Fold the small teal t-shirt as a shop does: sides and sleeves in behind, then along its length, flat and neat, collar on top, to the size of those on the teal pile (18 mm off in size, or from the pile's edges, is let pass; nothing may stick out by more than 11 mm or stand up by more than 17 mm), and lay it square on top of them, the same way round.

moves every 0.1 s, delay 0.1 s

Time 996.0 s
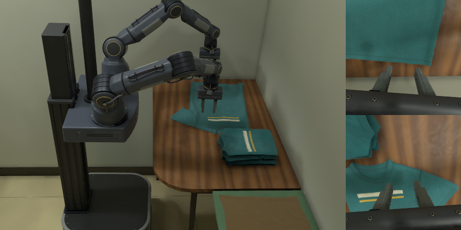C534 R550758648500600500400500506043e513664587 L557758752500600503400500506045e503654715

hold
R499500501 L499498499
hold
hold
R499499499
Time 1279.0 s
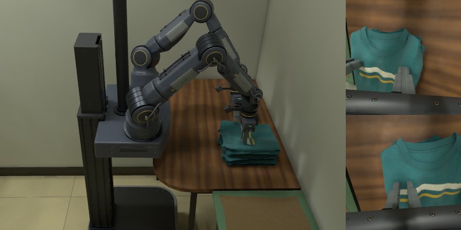C534 R584757593500600500497500600014e536640569 L580757627502591459498541591000e534641669

hold
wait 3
R499501500 L500500500
R499503500
R499504500
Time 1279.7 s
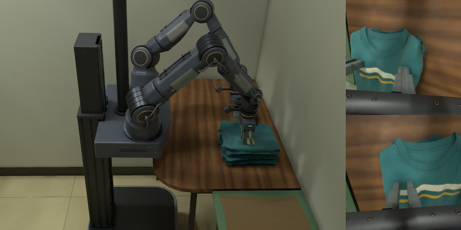C534 R584757594500600500497500600014e536641570 L580758627502591458498542591000e535642670

R499504500
R499504500
R499504500
R499504500
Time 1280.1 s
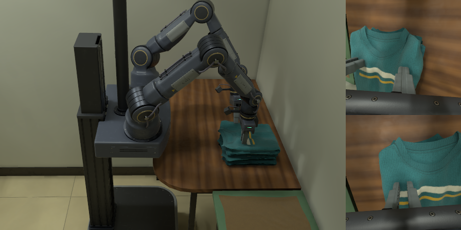C534 R584759594500600500497500600014e537642570 L580758627502591458498542591000e535642670

R499504500
R499504500
R499504500
R499504500
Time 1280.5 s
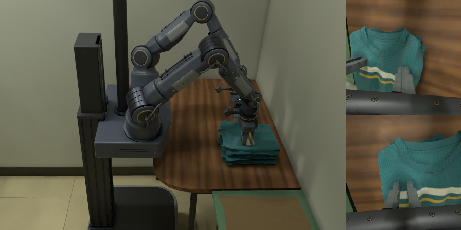C534 R584761594500600500497500600014e538643571 L580758626502591458498542591000e535642670

R499504500
R499504500
R499504500
R499504500
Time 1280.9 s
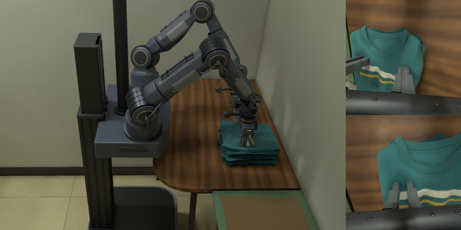C534 R584763594500600500497500600014e539644571 L580758627502591458498542591000e535642670

R499504500
R499505500
R499505500
R499499500
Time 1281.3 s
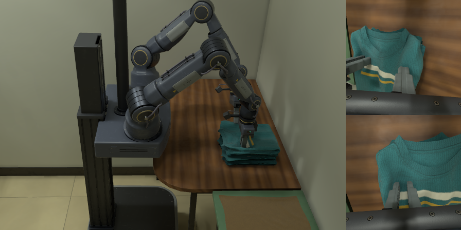C534 R584765594500600500497500600014e540645571 L580758627502591458498542591000e535642670

hold
hold
hold
hold
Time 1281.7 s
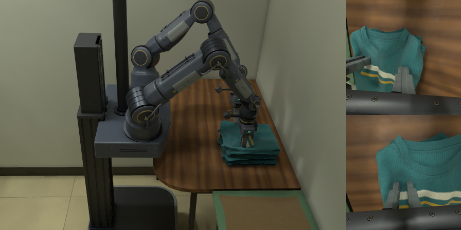C534 R584765594500600500497500600014e540645571 L580758627502591458498542591000e535642670

hold
hold
R499501500
R499502500
R499503500
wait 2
R499503500
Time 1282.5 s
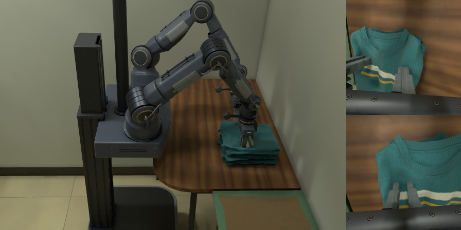C534 R584765594500600500497500600014e540645571 L580758627502591458498542591000e535642670

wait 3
R498503500 L499500500
L499502500
L499504500
L499504500
L500504500
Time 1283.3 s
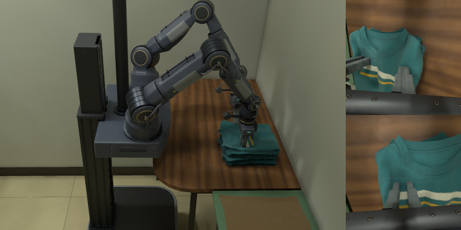C534 R584765594500600500497500600014e540645571 L580759626502591458498542591000e536643670

L499504500
L499504500
L499504500
L500504500
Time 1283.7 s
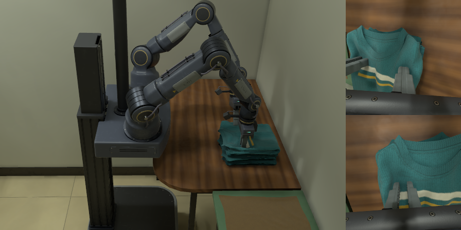C534 R584765594500600500497500600014e540645571 L580761626502591458498542591000e537644670

L499504500
L499505500
L499504500
L500504500
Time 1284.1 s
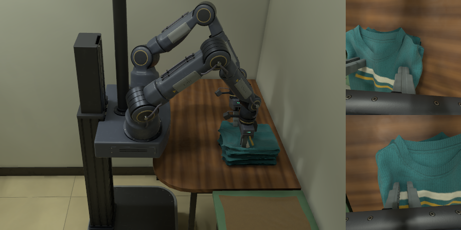C534 R584765594500600500497500600014e540645571 L580763626502591458498542591000e538645671

L499504500
L499505500
L499499500
hold
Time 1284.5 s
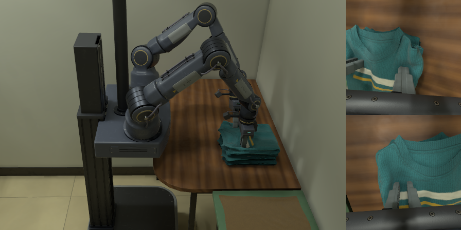C534 R584765594500600500497500600014e540645571 L580764626502591458498542591000e539647671

L499499500
hold
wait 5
L499500499
L499500498
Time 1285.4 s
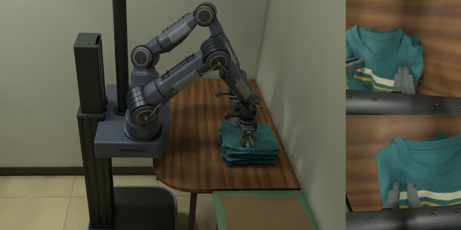C534 R584765594500600500497500600014e540645571 L580764627502591458498542591000e539646671

L499500497
L500500497
L500500497
L499500497
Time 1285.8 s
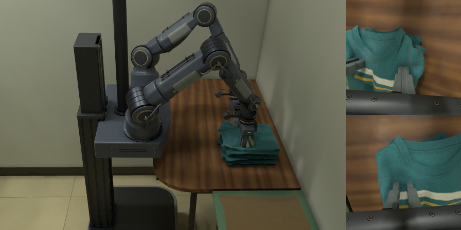C534 R584765594500600500497500600014e540645571 L580764626502591458498542591000e539646670

L499500496
L499501496
L500501497
L500500497
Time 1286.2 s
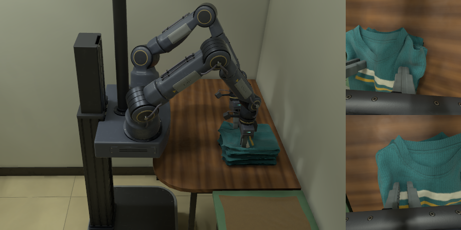C534 R584765594500600500497500600014e540645571 L580764624502591458498542591000e539646669

hold
L499500497
hold
hold
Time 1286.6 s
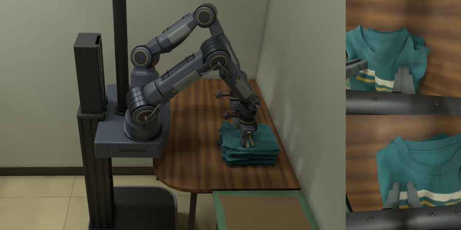C534 R584765594500600500497500600014e540645571 L580764623502591458498542591000e539646669

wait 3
R499501500
R499498500
R499495500
R498492500
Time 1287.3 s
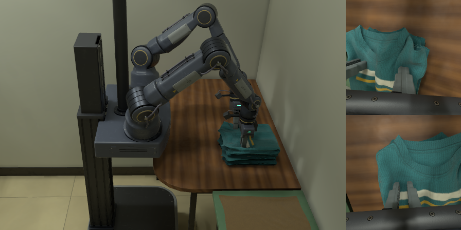C534 R584764594500600500497500600014e540645571 L580764623502591458498542591000e539646668

R498490500 L499497500
R499489500 L499493500
R499488500 L499490500
R499487500 L499489500
